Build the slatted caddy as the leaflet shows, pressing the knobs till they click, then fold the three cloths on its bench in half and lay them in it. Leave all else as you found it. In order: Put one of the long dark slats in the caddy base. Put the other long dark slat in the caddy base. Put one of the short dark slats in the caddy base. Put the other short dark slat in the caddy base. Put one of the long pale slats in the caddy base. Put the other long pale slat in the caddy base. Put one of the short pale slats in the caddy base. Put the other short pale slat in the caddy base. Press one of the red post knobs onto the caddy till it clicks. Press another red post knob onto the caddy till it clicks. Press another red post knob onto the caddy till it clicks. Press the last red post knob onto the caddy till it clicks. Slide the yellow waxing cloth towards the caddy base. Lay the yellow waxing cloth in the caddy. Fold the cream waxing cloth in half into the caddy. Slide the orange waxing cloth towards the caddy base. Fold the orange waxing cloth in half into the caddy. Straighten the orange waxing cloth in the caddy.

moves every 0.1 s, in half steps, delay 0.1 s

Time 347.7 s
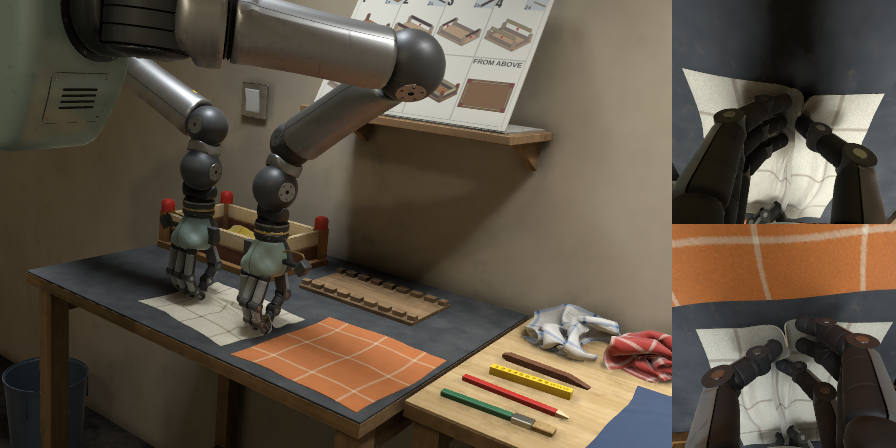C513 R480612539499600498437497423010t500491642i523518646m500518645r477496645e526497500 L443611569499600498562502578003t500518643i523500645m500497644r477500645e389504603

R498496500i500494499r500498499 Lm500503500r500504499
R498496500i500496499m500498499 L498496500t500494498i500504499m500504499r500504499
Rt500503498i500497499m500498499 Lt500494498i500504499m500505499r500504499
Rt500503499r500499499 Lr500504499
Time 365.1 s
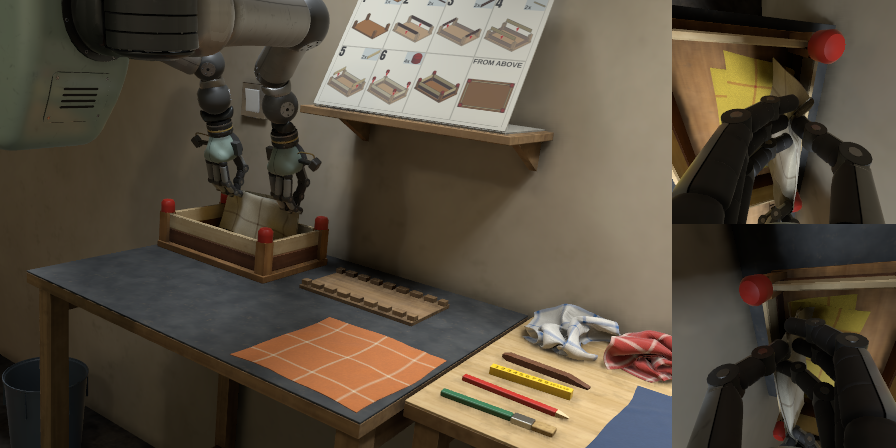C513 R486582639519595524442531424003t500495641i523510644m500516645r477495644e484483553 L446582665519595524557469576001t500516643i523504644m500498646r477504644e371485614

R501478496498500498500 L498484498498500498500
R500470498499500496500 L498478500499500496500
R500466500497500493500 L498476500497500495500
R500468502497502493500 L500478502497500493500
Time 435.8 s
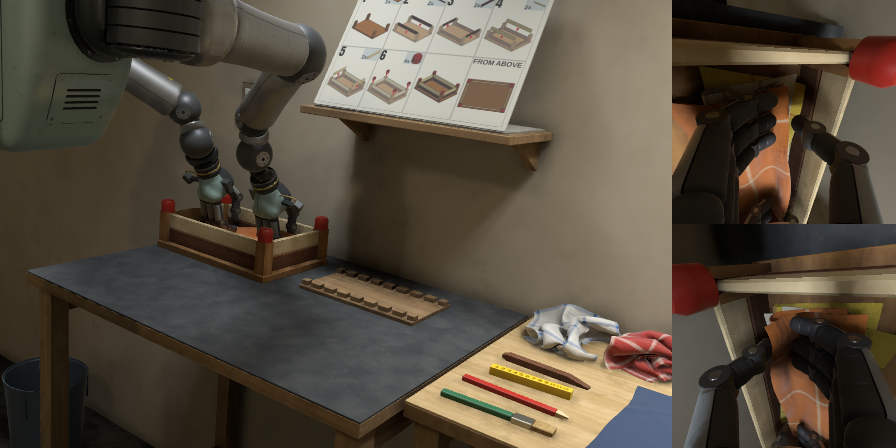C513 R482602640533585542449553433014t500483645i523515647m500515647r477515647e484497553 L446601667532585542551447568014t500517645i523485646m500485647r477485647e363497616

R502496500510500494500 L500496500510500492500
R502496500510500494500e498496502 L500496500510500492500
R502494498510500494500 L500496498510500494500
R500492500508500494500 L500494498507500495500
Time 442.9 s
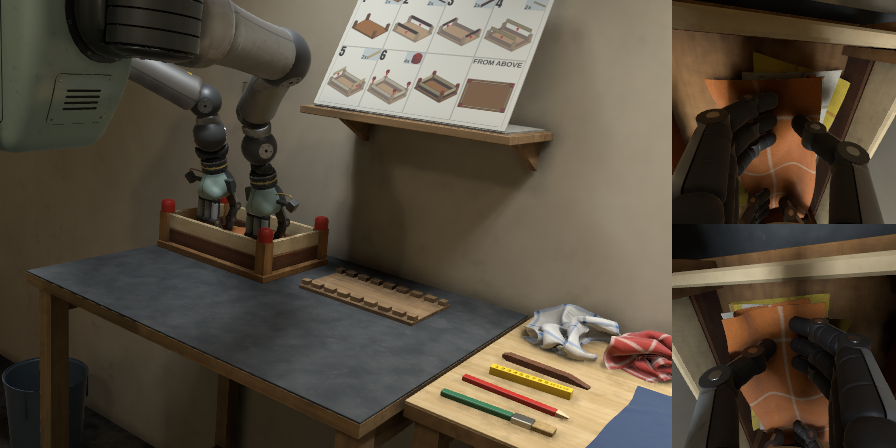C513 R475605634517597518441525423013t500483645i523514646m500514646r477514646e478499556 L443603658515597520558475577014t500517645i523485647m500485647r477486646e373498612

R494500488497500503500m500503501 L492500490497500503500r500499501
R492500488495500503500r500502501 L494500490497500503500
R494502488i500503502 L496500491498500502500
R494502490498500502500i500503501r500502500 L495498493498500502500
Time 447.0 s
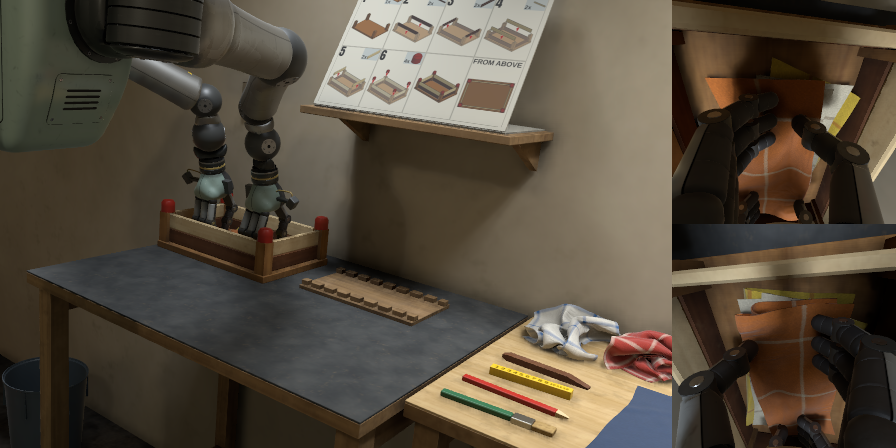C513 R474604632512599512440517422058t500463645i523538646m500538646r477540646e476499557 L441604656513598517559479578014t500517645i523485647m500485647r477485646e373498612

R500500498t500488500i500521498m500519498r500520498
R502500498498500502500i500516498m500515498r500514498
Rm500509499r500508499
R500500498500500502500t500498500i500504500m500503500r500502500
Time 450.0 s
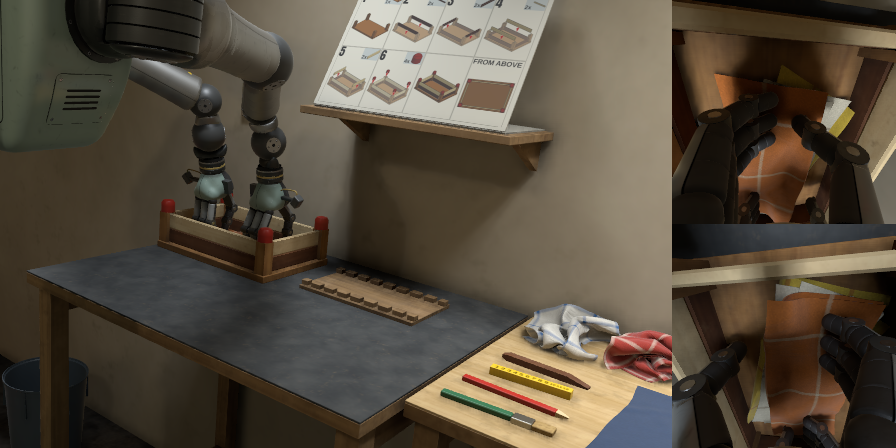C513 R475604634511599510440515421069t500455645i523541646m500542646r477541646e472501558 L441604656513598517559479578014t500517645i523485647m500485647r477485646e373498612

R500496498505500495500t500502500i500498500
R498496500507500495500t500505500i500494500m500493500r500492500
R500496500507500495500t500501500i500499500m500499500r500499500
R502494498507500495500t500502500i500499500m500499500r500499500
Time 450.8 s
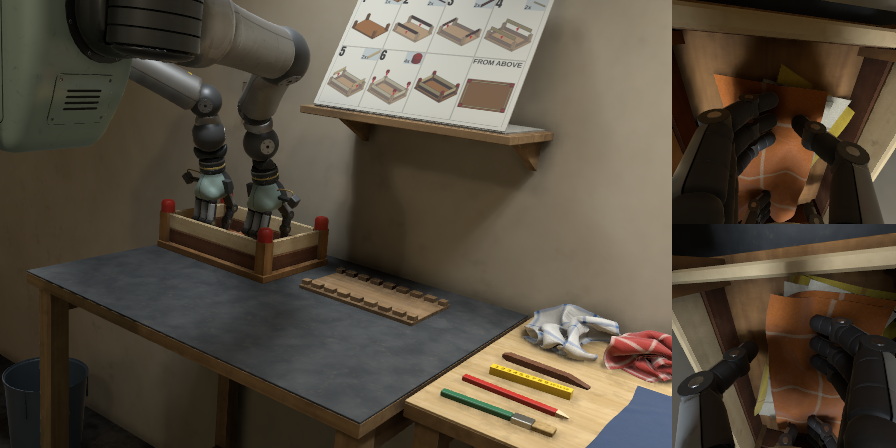C513 R476603635518597519441526423049t500466644i523533646m500533646r477534646e477499557 L441604656513598517559479578014t500517645i523485647m500485647r477485646e373498612

R502496498507500495500m500501500
R502496498505500495500
R500498500505500495500
hold
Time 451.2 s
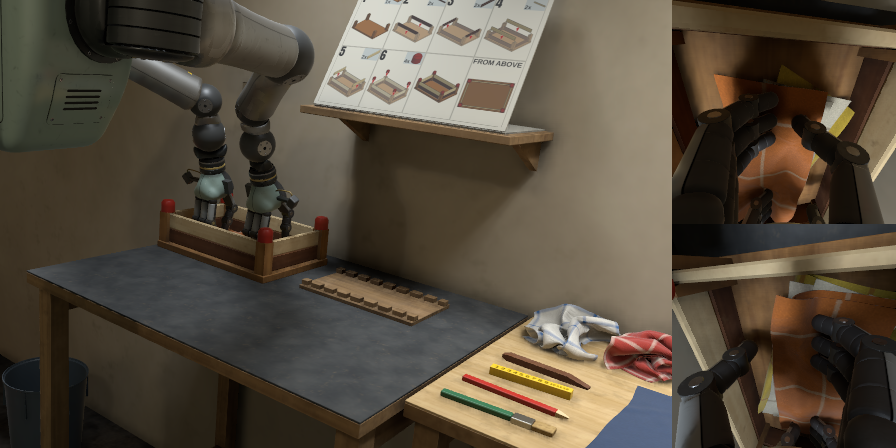C513 R476603636521595523442531425054t500464645i523535646m500536647r477535646e479498556 L441604656513598517559479578014t500517645i523485647m500485647r477485646e373498612

hold
hold
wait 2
R500498498
R500498500
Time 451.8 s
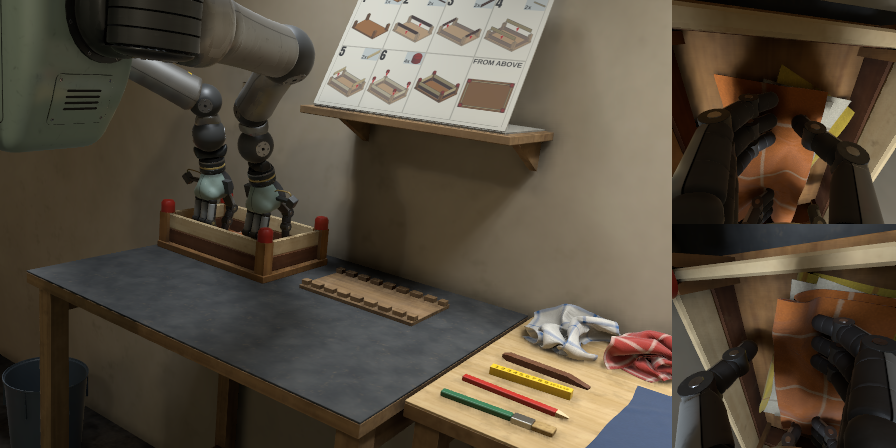C513 R476603636522594524443533425054t500464645i523535646m500536647r477535646e479498556 L441604656513598517559479578014t500517645i523485647m500485647r477485646e373498612

hold
hold
hold
R499492496 L498492498
R499488496500500502500 L498486498500500502500
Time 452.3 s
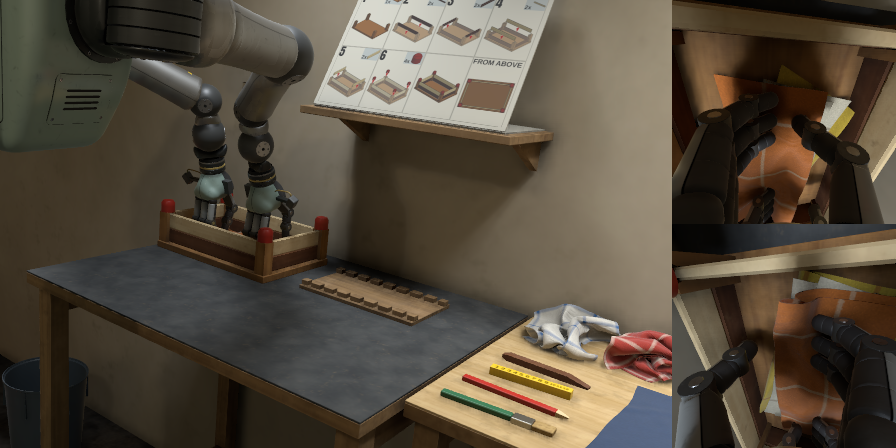C513 R476603636522594524443533425054t500464645i523535646m500536647r477535646e479498556 L441604656513598517559479578014t500517645i523485647m500485647r477485646e373498612

R499482496498500502500 L498480498498500502500
R499480496498500502500 L499476496498502502500
R499478496498500502500 L497476497
R501480494 L497480497
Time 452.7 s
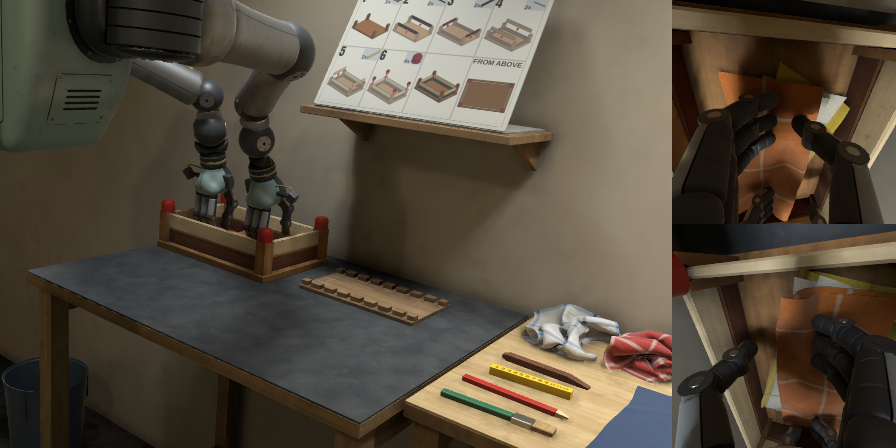C513 R476600636521595523442532425054t500464645i523535646m500536647r477535646e479496556 L441600656512598516559480578014t500517645i523485647m500485647r477485646e373495612

R499486496 L499484496498500502500
R499490496500502502500 L498486498
hold
hold
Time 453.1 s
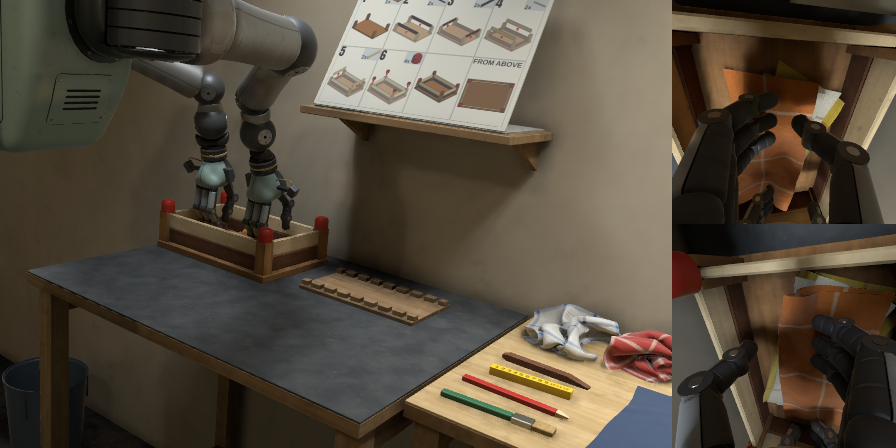C513 R476597636521595522442530425054t500464645i523535646m500536647r477535646e480494556 L441597655511598514560482578014t500517645i523485647m500485647r477485646e373493612

hold
R499490496498500502500t500496500i500503500m500503500r500504500 L499490496t500503500i500496499m500496500r500497500
R497482493496500501500t500493500i500507500m500507500r500507500 L497482495500500502500t500507500i500493499m500493500r500493500
R496474489495500503500t500489500i500510500m500510500r500510500 L495474495498500502500t500510500i500490500m500490500r500490501
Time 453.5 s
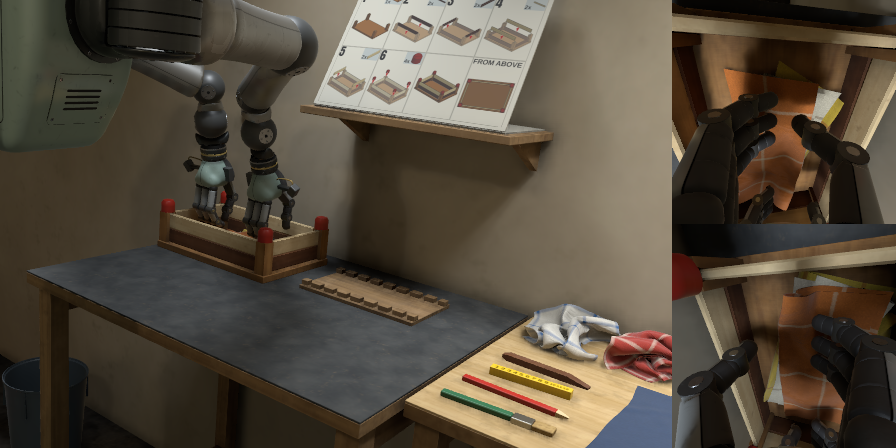C513 R476596636520596521441529424056t500462645i523537646m500537647r477537646e480493556 L441596655511598514560482578016t500518645i523484647m500484647r477484646e373492613

R495470487493500505500t500488500i500512500m500512500r500511500 L495470495495500503500t500512500i500488500m500488500r500488500
R495468485493500505500t500487500i500512500m500512500r500512500e495480505 L493468494t500512500i500488500m500488500r500488500
R493468486492500506500 L495468493497500503500t500513500i500488500m500488500r500488500
R495468485492500506500 L491470494497500503500t500513500i500488500m500488500r500488500
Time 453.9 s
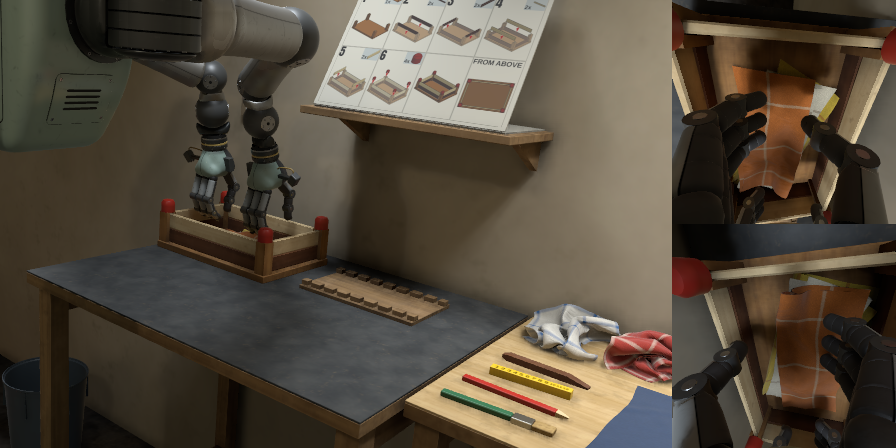C513 R475590634517597517441524423079t500452645i523548646m500548647r477547646e480490556 L440591655509599512560485578038t500528645i523473647m500473647r477473646e373489613

R494472482493500505500 L494470492496500501500t500513500i500488500m500488500r500488500
R494470482493500505500 L492468492498500502500t500513500i500488500m500487500r500488500
R492470482493500505500 L490470490497500503500t500513500i500488500m500487500r500488500
R492472480491500504500 L490472490497500503500t500513500i500488500m500488500r500488500
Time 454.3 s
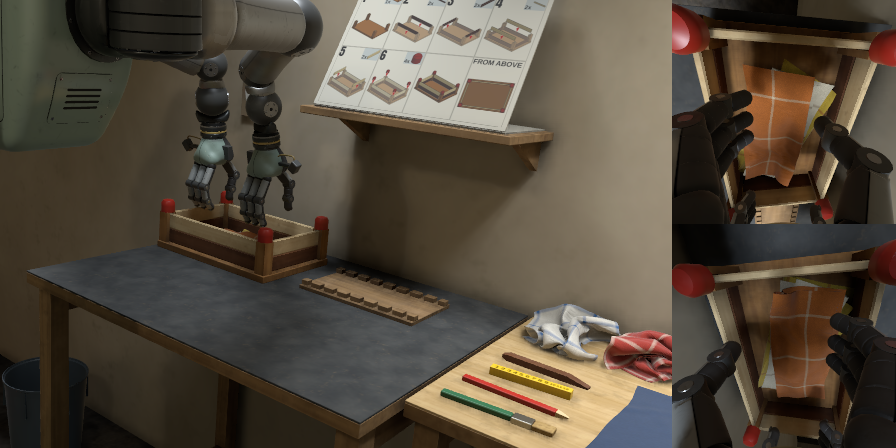C513 R474584631513598512440517422088t500446645i523552646m500552647r477552646e481486555 L439584654508599510560487579065t500542645i523459647m500459647r477459647e372485613

R492472480493500505500 L492470490497500503500e505478497
R492476482493500505500 L490474490497500503500
R496478483493500505500 L492476492498500502500
R495482487 L492482492498500502500
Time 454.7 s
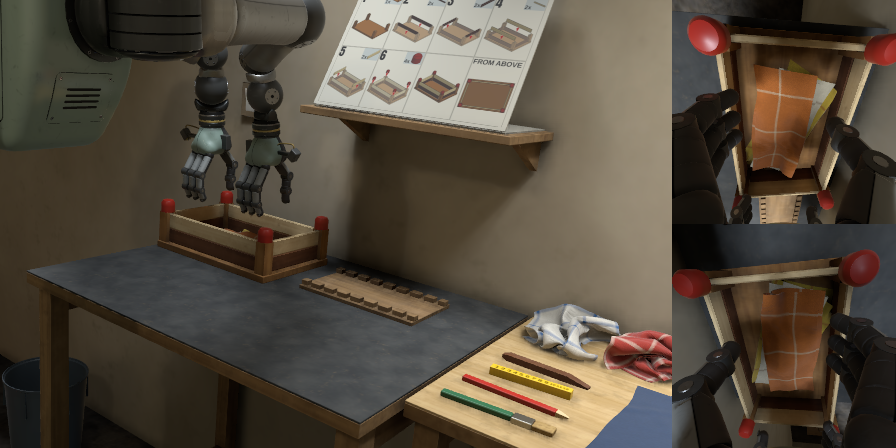C513 R472579627510599506439511421089t500446645i523552646m500553647r477552646e482482555 L437578652505600508561491579088t500554645i523448647m500448647r477448647e371480613

R496488489498502502500 L495486495
R498494491
L499498496
hold
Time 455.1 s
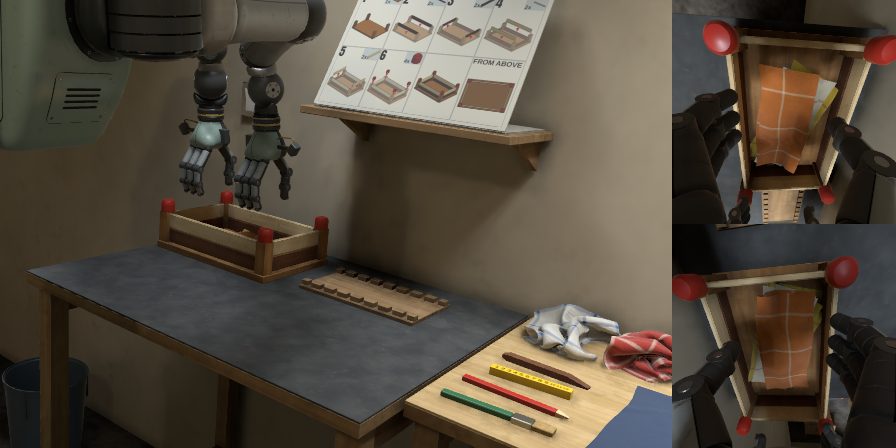C513 R471576625508600503438508422089t500446645i523552646m500553647r477552646e483481554 L436576652505600507561492579089t500555645i523447647m500447647r477447647e370479613

hold
hold
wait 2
R489494485t500497500i500503500m500503500r500503500e500488498 L489494485t500503500i500497500m500497500r500497500
R480492471t500494500i500506500m500506500r500506500e510478492 L478492470t500506500i500493500m500493500r500493500
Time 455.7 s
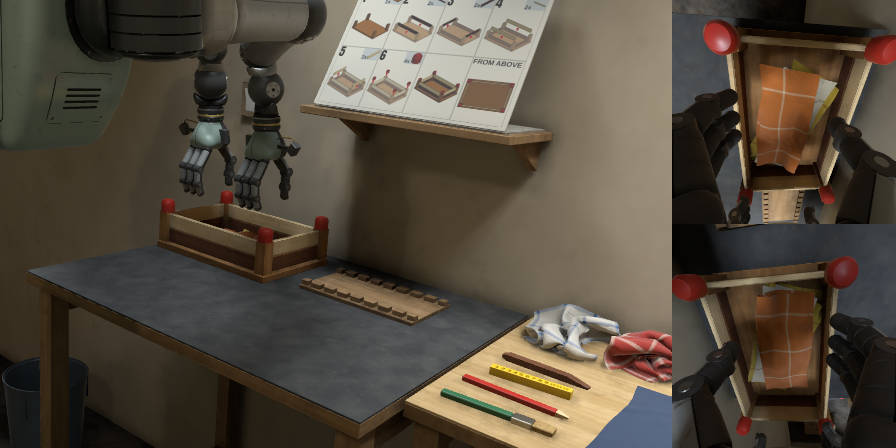C513 R471576625508600503438508422089t500446645i523552646m500553647r477552646e483481554 L436576651505600507561492579089t500555645i523447647m500447647r477447647e370479613

R473488455500500502500t500491500i500509500m500509500r500509500e522480486 L469488458498500500500t500509500i500490500m500490500r500490500
R467488445t500489500i500511500m500511500r500511500e529486482 L463488448t500511500i500489500m500489500r500489500
R466488443t500490500i500512500m500512499r500512500e522478483 L461488446500500502500t500510500i500489500m500489500r500489500
R468488443500500502500t500489500i500512500m500511500r500509501e518476484 L461490446500500502500t500511500i500490500m500489500r500491500
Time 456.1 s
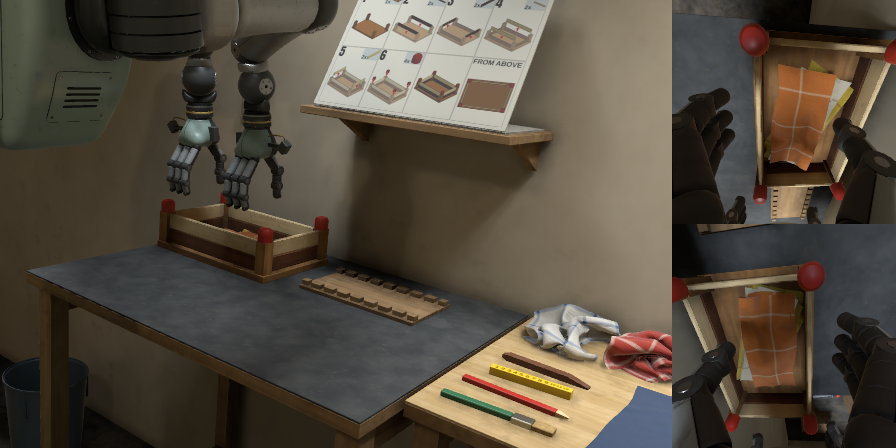C513 R466574617507600503438507422105t500438645i523561647m500561647r477561647e488476551 L430574643505600506561492579106t500562646i523438647m500438647r477438647e360476616

R468490441t500490500m500509500r500508500e518480484 L461490446498500502500t500507501i500491500m500491500r500492500
R468492441i500505500r500506500 L461492446t500507500i500495500r500495500
R468492441497500503500t500495500m500502500 L463492446498500502500
R470490442e513486487 L463492446t500503499
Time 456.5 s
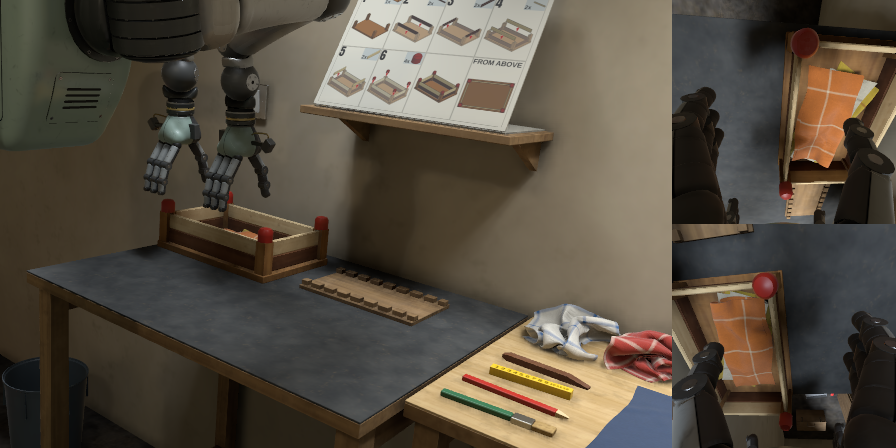C513 R457572603506600503438506422126t500426645i523574646m500574647r477574647e494471545 L420572630504600505561493579126t500574646i523426647m500425647r477426647e348474618

R471492440497498503500e507474487 L465492445497500503500e475488501
R473494440e509482488 L465492445495500503500e484476496
R473494438497500503500e513494487 L466492443e482478496
R475494439 L468494443497500503500e484490498
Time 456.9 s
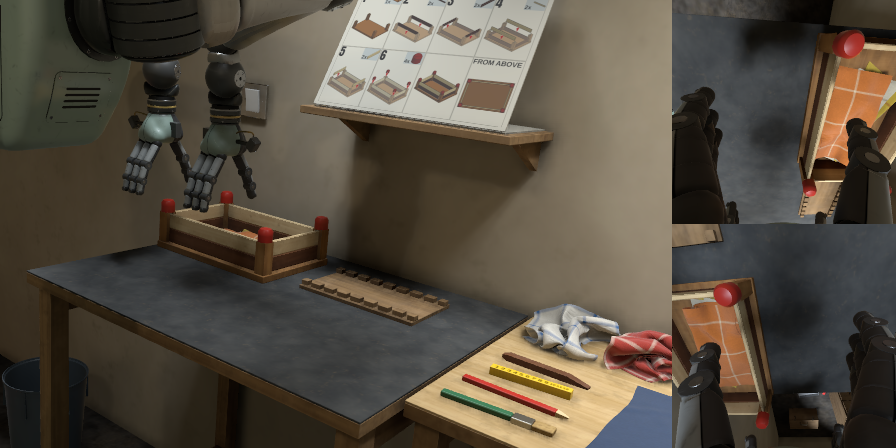C513 R452571592504600502439504421126t500424645i523574646m500574647r477575647e496467543 L413571620503600503561496579126t500575645i523426647m500425647r477426647e343470617

R478494444497500503500 L471494448497500503500e488498499
R480494452 L475496455e484498500
R485496460 L480498463498500502500
R490498471 L486496472
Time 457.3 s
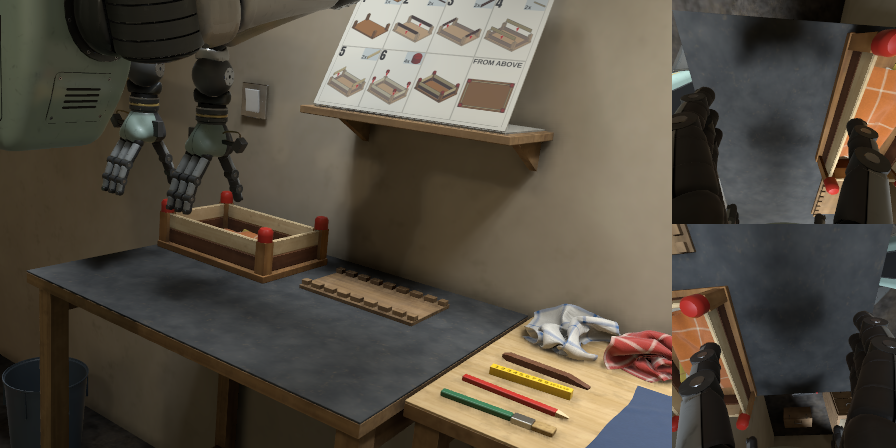C513 R446570580502600500438501421126t500424645i523574646m500574647r477575647e499466540 L407570609501600502561498579126t500575645i523426647m500425647r477426647e339469617

R496498483500500502500 L493496484
L497498495
R498500498
hold
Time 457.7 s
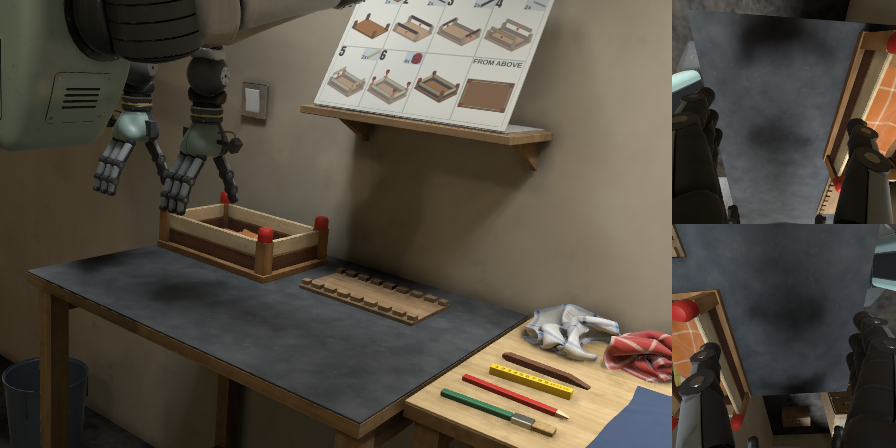C513 R445569576501600500438501421126t500424645i523574646m500574647r477575647e500466539 L405569606501600501561499579126t500575645i523426647m500425647r477426647e338469617

hold
hold
hold
hold
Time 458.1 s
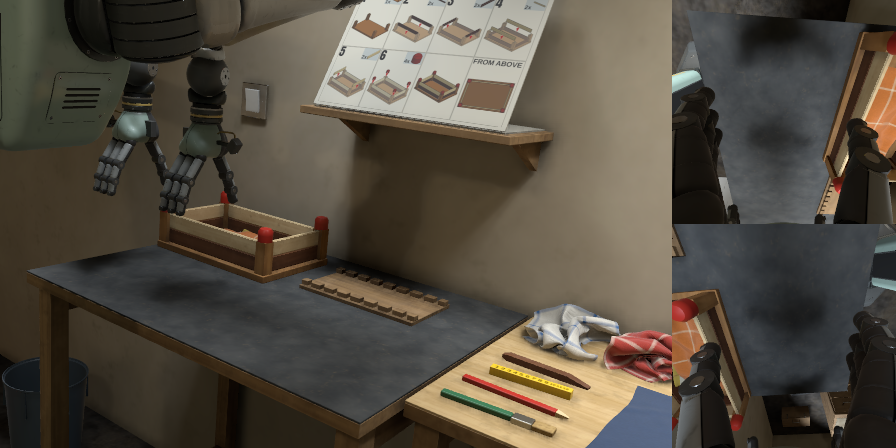C513 R445570576501600500438501421126t500424645i523574646m500574647r477575647e500466539 L405569606501600501561499579126t500575645i523426647m500425647r477426647e338469617

R500498498
hold
hold
hold
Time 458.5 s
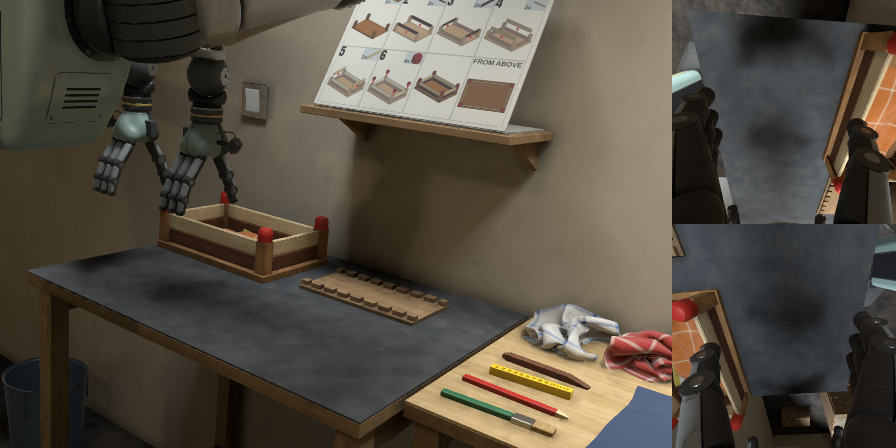C513 R445570576501600500438501421126t500424645i523574646m500574647r477575647e500466539 L405569606501600501561499579126t500575645i523426647m500425647r477426647e338469617

hold
hold
hold
hold
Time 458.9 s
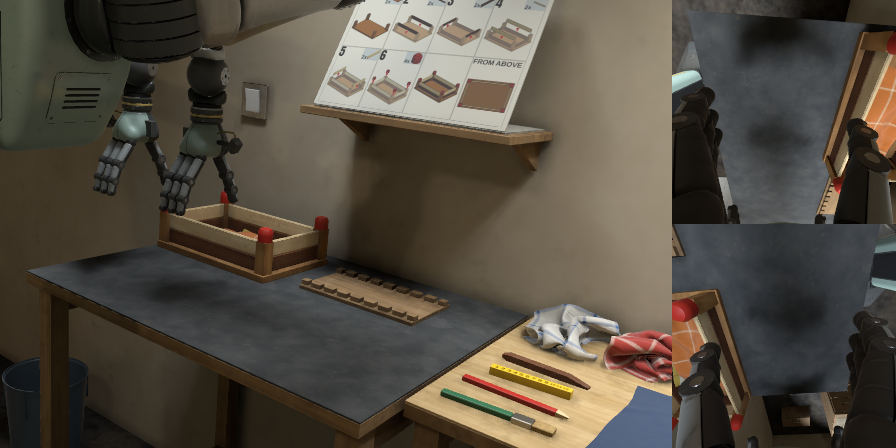C513 R445570576501600500438501421126t500424645i523574646m500574647r477575647e500466539 L405569606501600501561499579126t500575645i523426647m500425647r477426647e338469617

done
